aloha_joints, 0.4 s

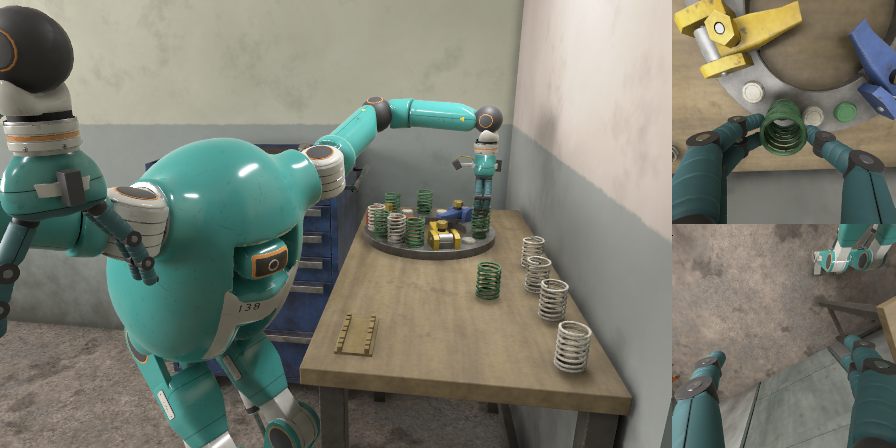R joints 109 120 -44 113 124 -115 -58, 328 -418 1069, 0 0 -100, 0 100 0, 126, tips 0 -75 146, 12 74 147, -12 74 147. L joints 109 131 -87 95 -72 87 101, 320 629 910, 0 0 -100, -40 92 0, 41, tips 0 30 145, 12 -29 146, -12 -28 146. Torso joints 354. Base. Camera 822 -599 1287, -60 73 -31, 78 63 -2
[1.898, 2.291, -1.526, 1.650, -1.251, 1.520, 1.764, 0.33, 0.000, 0.030, 0.145, 0.012, -0.029, 0.146, -0.012, -0.028, 0.146, 1.897, 2.097, -0.773, 1.978, 2.163, -2.004, -1.009, 1.00, 0.000, -0.075, 0.146, 0.012, 0.074, 0.147, -0.012, 0.074, 0.147, 0.354, 0.000, 0.000, 0.000]

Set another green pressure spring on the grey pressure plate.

[1.885, 2.290, -1.551, 1.677, -1.257, 1.469, 1.771, 0.21, 0.000, 0.011, 0.139, 0.012, -0.014, 0.142, -0.012, -0.013, 0.142, 1.897, 2.098, -0.773, 1.978, 2.163, -2.004, -1.010, 1.00, 0.000, -0.075, 0.146, 0.012, 0.074, 0.147, -0.012, 0.074, 0.147, 0.354, 0.000, 0.000, 0.000]
